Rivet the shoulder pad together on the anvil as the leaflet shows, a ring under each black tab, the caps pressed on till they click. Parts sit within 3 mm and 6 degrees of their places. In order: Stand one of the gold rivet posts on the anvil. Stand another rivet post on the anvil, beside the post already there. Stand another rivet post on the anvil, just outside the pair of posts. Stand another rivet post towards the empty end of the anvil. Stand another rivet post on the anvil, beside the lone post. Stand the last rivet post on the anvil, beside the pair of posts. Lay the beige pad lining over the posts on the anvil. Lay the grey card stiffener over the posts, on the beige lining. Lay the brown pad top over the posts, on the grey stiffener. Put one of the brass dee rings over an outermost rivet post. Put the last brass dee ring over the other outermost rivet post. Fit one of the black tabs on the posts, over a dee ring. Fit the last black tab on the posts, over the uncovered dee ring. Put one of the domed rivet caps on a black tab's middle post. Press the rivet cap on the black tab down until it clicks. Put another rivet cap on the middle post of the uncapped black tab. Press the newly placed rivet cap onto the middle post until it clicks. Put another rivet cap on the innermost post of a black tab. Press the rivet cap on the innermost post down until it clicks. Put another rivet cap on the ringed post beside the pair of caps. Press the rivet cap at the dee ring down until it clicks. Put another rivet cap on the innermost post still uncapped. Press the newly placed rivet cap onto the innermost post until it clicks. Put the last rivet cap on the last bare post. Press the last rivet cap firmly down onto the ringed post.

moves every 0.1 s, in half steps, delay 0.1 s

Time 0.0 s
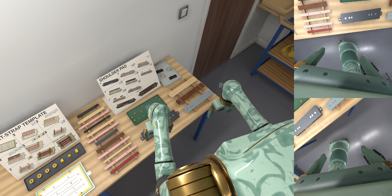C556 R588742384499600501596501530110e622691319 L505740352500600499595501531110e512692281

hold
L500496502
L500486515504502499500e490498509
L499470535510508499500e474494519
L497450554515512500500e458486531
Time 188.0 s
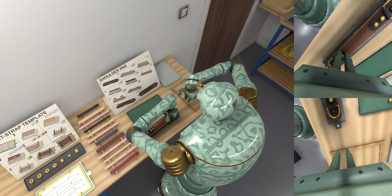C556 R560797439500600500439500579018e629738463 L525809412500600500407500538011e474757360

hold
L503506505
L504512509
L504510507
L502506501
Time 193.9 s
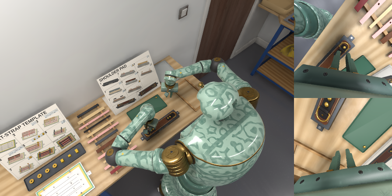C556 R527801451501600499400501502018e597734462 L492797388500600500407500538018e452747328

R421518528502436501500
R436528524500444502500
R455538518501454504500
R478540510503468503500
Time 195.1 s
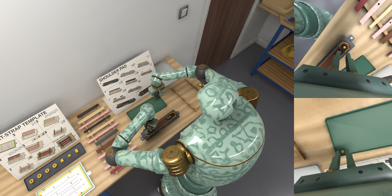C556 R507814459500600500418500443018e577737452 L492797388500600500407500538018e452747328

R502518500
R500514500
R500508500
hold
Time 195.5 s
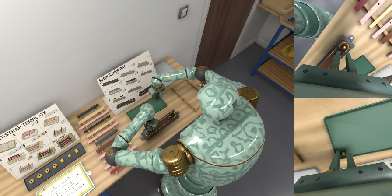C556 R508817459500600500418500443018e577740451 L492797388500600500407500538018e452747328

hold
R501500498500500500497
hold
R500498500500500500497
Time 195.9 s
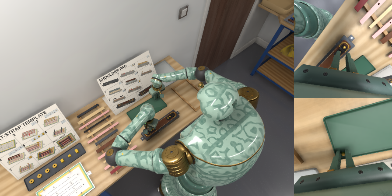C556 R508818459500600500418500443015e577740451 L492797388500600500407500538018e452747328

R500498500
R500498500500500500497
hold
hold
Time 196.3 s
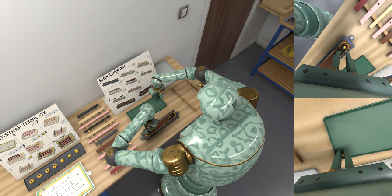C556 R508817459500600500418500443011e577740451 L492797388500600500407500538018e452747328

R502500500500500500496
R502500500500500500509
hold
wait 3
R500490498500500500490
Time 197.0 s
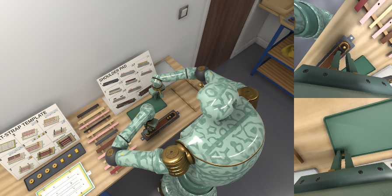C556 R508817459500600500418500443011e577740451 L492797388500600500407500538018e452747328

R500478498
R500466500498498500500
R502460500498494500500
R505458495500482500500
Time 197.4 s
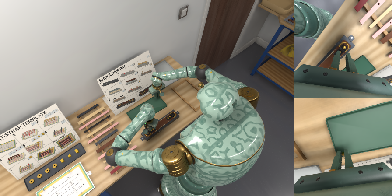C556 R508812459500600500418500442011e577738453 L492797388500600500407500538018e452747328

R511460487500466500500
R523466469500452500500
R536472454500442500500
R544482444500436498500
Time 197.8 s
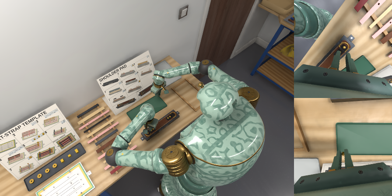C556 R511805454499600500437500422011e581732456 L492797388500600500407500538018e452747328

R547490441500434498500
R548496438498434499500
R548500438498432499500
R548500438500432500500
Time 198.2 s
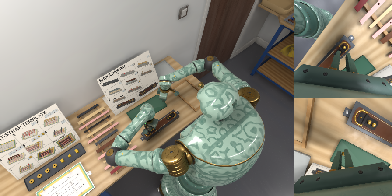C556 R521803442500600500481500402011e588728460 L492797388500600500407500538018e452747328

R548500438500432500500
R548502438500434498500
R547504441500436498500
R541508448498442500500
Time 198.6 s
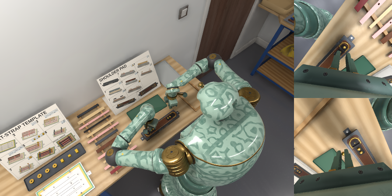C556 R532803429500600501531501405011e592725462 L492797388500600500407500538018e452747328

R532516457498450500500
R520522474500464498500
R507524488500478498500
R503518497
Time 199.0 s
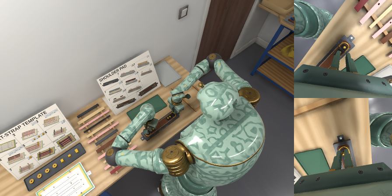C556 R538807422500600500560500420011e592725462 L492797388500600500407500538018e452747328

R502506500
R500500500500500502500
hold
hold
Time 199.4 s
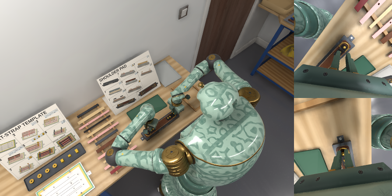C556 R538809422500600500561500421011e592726462 L492797388500600500407500538018e452747328

R497504497
R493510496
R495512497
R500508498
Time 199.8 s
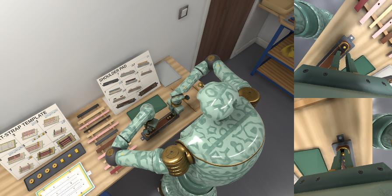C556 R537810421500600500561500421011e591727462 L492797388500600500407500538018e452747328

R502504500
R502504500500500500510
R502502500500500500505
hold
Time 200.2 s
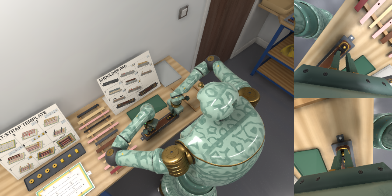C556 R537811421500600500561500421021e590728461 L492797388500600500407500538018e452747328

R500500500
hold
hold
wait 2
R500490498
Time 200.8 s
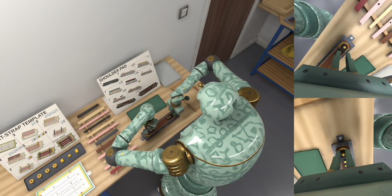C556 R537812421500600500561500421016e590728461 L492797388500600500407500538018e452747328

R498484499
R495488497
R495494495
hold
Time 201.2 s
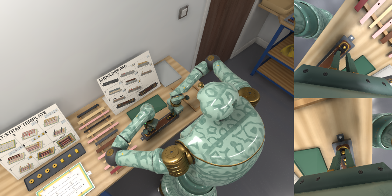C556 R536809421500600500561500421016e590727461 L492797388500600500407500538018e452747328

hold
R500500500500500500484
hold
hold
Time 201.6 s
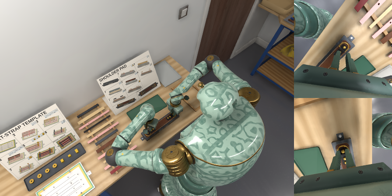C556 R536809421500600500561500421014e590727461 L492797388500600500407500538018e452747328

hold
hold
R501506498
R502512500
R500516500
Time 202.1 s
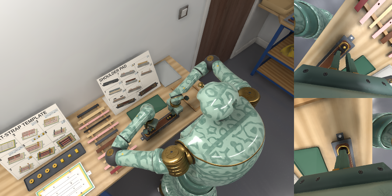C556 R536810420500600500561500421000e589727461 L492797388500600500407500538018e452747328

R502518500
R502520500
hold
hold
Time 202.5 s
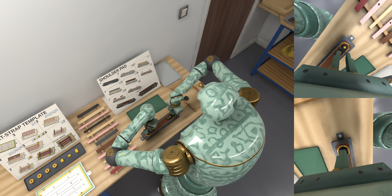C556 R535810420499600500561500421000e589727461 L492797388500600500407500538018e452747328

R502510500
R502500500
R500492500
R502482500500500500540
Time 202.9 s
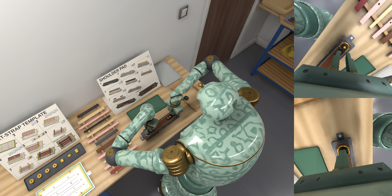C556 R535810420500600500561500421000e589727461 L492797388500600500407500538018e452747328

R507468502500500500540
R515460511500500500536
R531452523
R546446536
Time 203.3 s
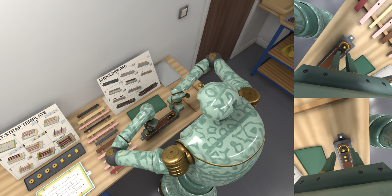C556 R538803422500600500561500421045e591723462 L492797388500600500407500538018e452747328

R553446540
R553450540
R546460534
R535470526
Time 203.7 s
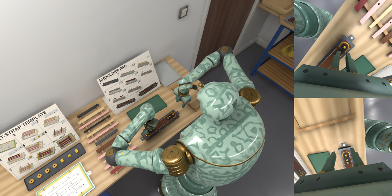C556 R548792431500600500561500421045e606715466 L492797388500600500407500538018e452747328

R522482513
hold
R500500500
hold
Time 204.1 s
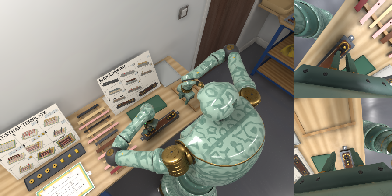C556 R552789433500600500561500421045e613712467 L492797388500600500407500538018e452747328

R500502498500500500474
R494508493
R484518485
R471530476
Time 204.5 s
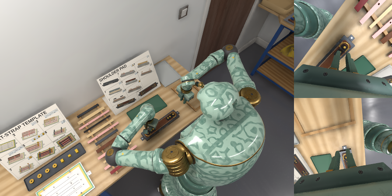C556 R551790432500600500561500421019e612712467 L492797388500600500407500538018e452747328

R464538470
R458542465
R458544465
R464542470
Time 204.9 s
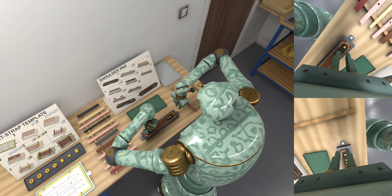C556 R542800425501600500561499421019e597720464 L492797388500600500407500538018e452747328

R471538474
R482530484
R490524492
R497514497
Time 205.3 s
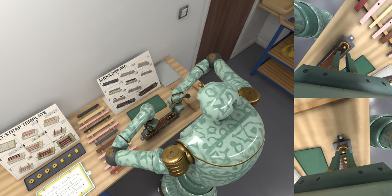C556 R537806421500600500561500421019e592724462 L492797388500600500407500538018e452747328

hold
hold
hold
R500510500502500500500
R500518500
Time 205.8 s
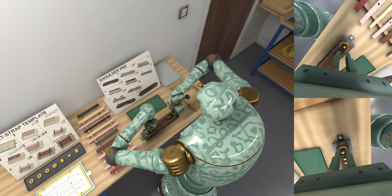C556 R537808421500600500561500421019e591726462 L492797388500600500407500538018e452747328

R500518500
R500512500
hold
hold
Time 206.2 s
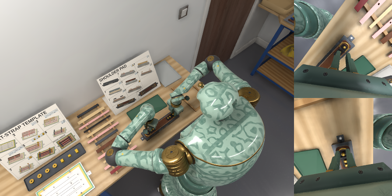C556 R537811421500600500561500421019e590728461 L492797388500600500407500538018e452747328

R500500500500500500497
hold
R502498500500500500497
hold
